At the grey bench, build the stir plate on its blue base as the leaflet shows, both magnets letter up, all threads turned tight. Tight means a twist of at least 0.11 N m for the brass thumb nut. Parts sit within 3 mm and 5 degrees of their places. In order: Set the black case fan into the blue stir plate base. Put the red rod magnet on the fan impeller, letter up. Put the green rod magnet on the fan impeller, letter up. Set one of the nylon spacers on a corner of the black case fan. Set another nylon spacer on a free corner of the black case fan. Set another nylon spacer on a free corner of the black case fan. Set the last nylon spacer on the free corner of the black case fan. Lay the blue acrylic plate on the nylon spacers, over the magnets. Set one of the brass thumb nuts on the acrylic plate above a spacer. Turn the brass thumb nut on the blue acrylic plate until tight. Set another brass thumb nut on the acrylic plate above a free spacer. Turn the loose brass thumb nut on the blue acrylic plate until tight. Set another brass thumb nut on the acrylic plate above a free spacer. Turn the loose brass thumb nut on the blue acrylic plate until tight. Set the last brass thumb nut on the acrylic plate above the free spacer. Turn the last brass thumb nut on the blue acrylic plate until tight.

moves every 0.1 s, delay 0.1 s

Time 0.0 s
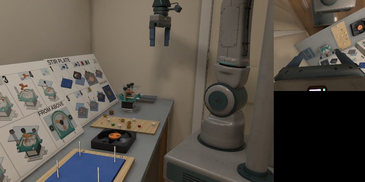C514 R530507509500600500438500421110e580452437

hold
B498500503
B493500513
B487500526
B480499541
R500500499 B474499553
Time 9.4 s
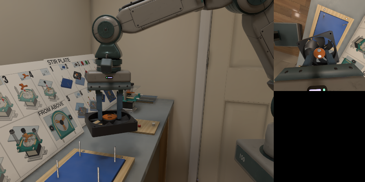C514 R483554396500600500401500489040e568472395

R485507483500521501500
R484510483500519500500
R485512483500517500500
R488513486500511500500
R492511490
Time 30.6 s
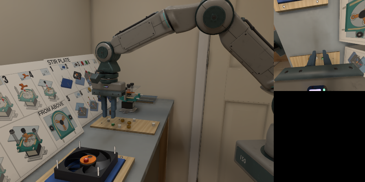C514 R479571447500600500406500533022e555483413

R502521529500504500500
R501521515
R500518505
R501514501
R500508500
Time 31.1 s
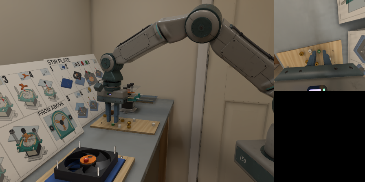C514 R480581460500600500408500539022e551488420

hold
hold
hold
R500499500500500500478
hold
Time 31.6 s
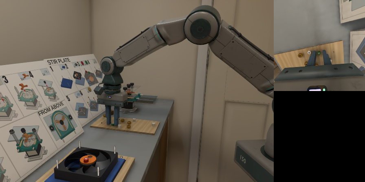C514 R480583460500600500408500539022e550489420

hold
hold
R500499500
R500494500
R500487498
R499480486501498500500
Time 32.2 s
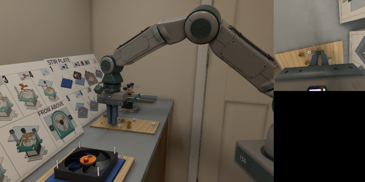C514 R480581460500600500408500539010e550489420

R498478471503496499500
R498479455505493498500
R497482448506490498500
R497484445507488498500
R497486445508487498500
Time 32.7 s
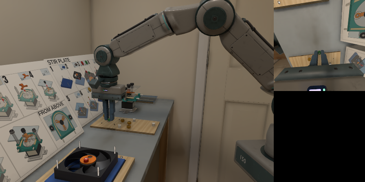C514 R479571442501600507404499528010e554483409

R497486444509486498500
R496487444509486498500
R496490444509486499500
R496494444509486499500
R496497443509486500500
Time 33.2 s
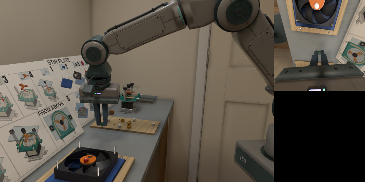C514 R476565413501597523400500504010e559481391

R495500444508488501500
R495505447506490501500
R495508453504493500500
R496511466502496500500
R498510480
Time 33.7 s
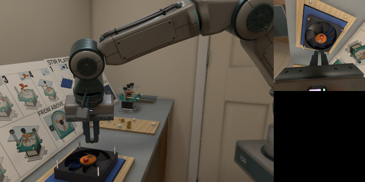C514 R473567387496594534401500487010e560486376

R500506492
hold
R500501500
hold
hold
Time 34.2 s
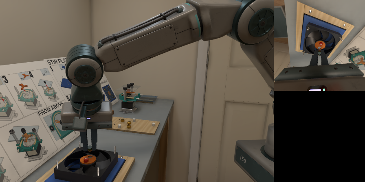C514 R473569383495594534401500486010e559488373

hold
R500503500
R500508499
R500510499
R500508499
R501505499
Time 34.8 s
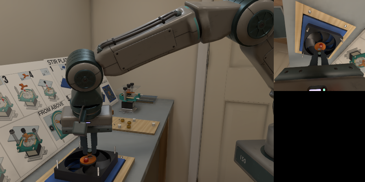C514 R473572383495594534401500486010e558489373

R501503499
R500502499
hold
R500500499498500500500
R501500499496500500500
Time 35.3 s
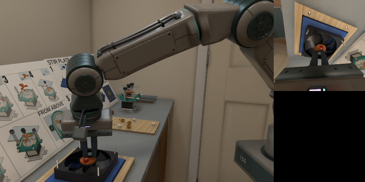C514 R473573383495594534401500486010e558490373

R500500500491500499500
R500501501486500497500
R500501501483500497500
R500501501483500497500
R500501501485500498500
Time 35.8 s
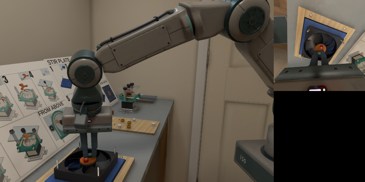C514 R473574383498599517401500486010e557487380

R499502501489500498500
R500501500494500499500
R500501500
hold
hold
